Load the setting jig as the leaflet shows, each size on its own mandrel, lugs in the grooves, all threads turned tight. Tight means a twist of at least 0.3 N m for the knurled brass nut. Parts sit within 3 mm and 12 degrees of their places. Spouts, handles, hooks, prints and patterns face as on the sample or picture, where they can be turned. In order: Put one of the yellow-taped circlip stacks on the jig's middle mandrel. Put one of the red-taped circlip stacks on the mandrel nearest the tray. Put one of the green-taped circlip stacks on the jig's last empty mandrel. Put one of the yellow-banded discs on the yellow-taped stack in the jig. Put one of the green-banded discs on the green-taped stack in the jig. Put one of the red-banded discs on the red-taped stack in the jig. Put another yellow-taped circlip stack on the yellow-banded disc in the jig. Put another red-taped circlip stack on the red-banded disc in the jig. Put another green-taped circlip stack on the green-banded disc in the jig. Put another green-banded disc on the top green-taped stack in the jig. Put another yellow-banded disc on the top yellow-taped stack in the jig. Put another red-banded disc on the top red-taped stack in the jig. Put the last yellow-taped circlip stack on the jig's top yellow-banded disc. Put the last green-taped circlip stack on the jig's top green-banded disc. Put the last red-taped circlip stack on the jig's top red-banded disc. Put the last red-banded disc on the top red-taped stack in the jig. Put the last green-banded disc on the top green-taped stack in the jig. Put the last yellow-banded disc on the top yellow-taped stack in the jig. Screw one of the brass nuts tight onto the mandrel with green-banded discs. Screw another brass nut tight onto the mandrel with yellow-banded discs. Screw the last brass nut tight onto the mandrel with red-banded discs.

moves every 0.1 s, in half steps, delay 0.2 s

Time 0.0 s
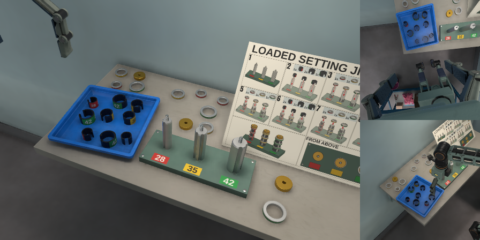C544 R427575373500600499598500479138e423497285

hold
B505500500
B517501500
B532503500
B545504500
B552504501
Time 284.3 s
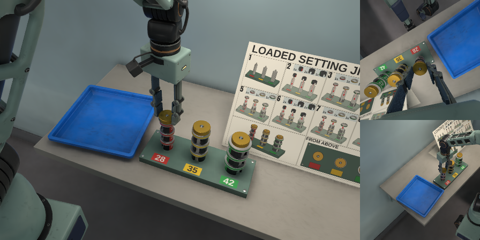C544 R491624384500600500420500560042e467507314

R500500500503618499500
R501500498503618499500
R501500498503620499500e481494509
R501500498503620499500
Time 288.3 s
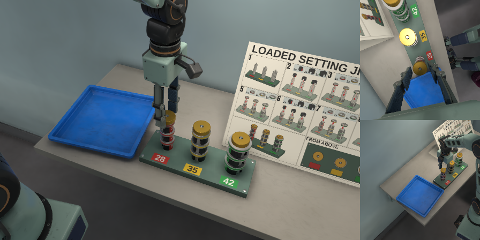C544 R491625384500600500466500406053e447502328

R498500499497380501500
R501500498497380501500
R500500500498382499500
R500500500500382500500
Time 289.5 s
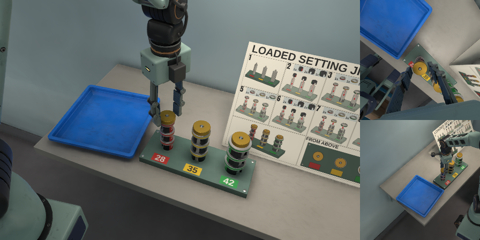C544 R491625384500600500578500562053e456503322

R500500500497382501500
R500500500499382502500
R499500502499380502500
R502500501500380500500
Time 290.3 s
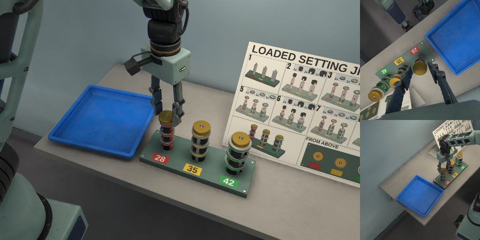C544 R491624384500600500424500565052e466507314

R500500500500500500490
R500500500500502500490
R500500500500502500490
hold
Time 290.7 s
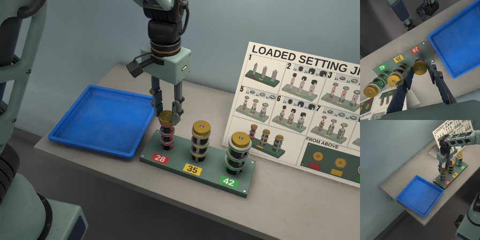C544 R491624385500600500417500556043e467507314

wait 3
R500502500500546500500
R500502500500592500500
R500502500500610500500
R498502499501610498500
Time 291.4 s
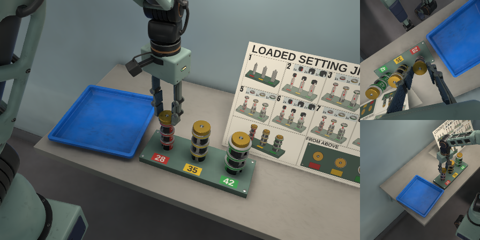C544 R491624385500600500426500567043e466507315

R498502499501610498500
R498502499503610499500
R498502499503608499500
R498502499503610499500
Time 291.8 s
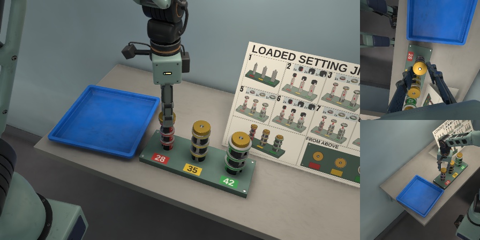C544 R491625384500600499500501600043e460504319

R498502499503610499500
R498502499503610499500
R498502499504612498500
R498502499502610497500
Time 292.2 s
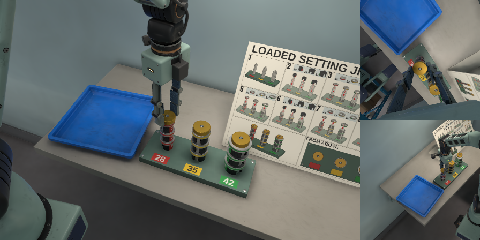C544 R491625384500600499566501575043e456503322

R500502500501610498500
R500502500501608498500
R500502500501610498500e491498504
R500502500501610498500
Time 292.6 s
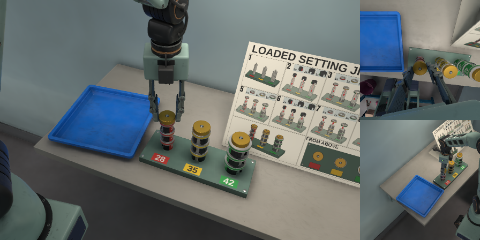C544 R491625384499600500600501492043e453503324

R500502500501610498500
R500502500501612498500
R500502500500610500500
R500502500502604501500
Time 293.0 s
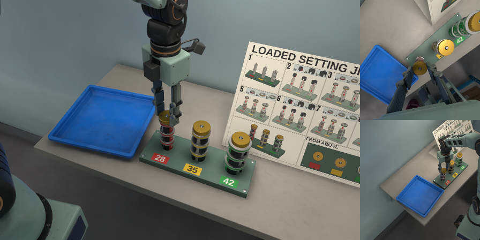C544 R491625384500600500561500421043e450502326

R500502500502566501500
hold
hold
R502500501500506500500
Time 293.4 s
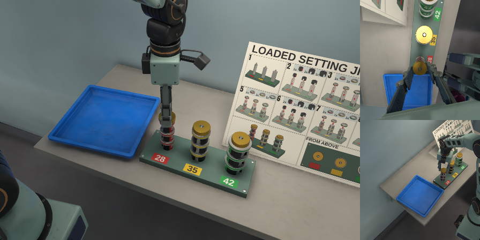C544 R491625384500600500499500400043e448502328

hold
hold
R502500501500504500511
hold
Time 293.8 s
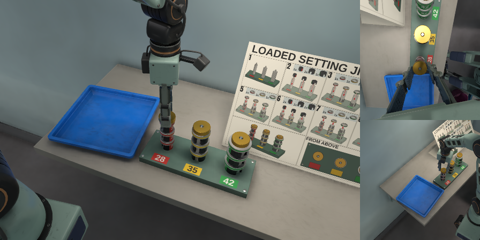C544 R491625384500600500496500400043e448502328

hold
hold
hold
hold
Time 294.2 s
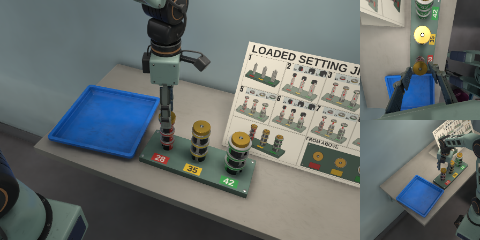C544 R491625384500600500495500400054e448502328

R498490499500500500516
R498478499
R500458500
R500440500
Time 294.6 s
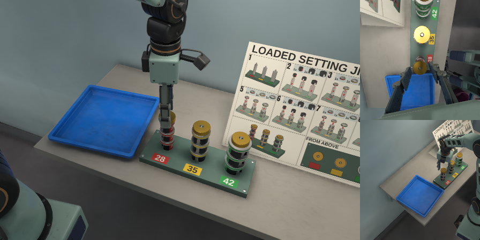C544 R491624384500600500495500400061e448502327

R500432500
R500434500
R500452500
R500472500
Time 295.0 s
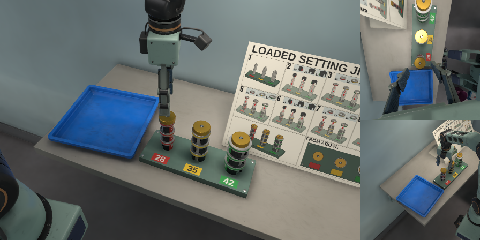C544 R491611384500600500495500400070e443500323

R500488500
hold
hold
hold
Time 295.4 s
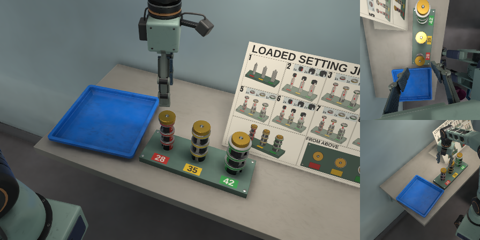C544 R491605384500600500495500400070e441499321

hold
hold
hold
hold
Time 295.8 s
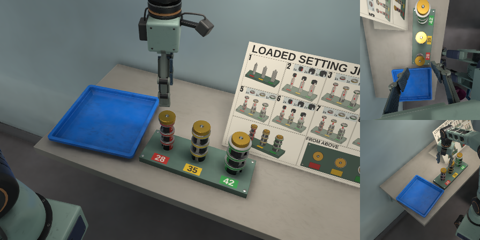C544 R491605384500600500495500400070e441499321

hold
hold
hold
hold
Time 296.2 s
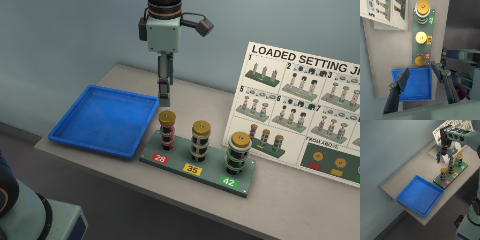C544 R491605384500600500495500400070e441499321

done
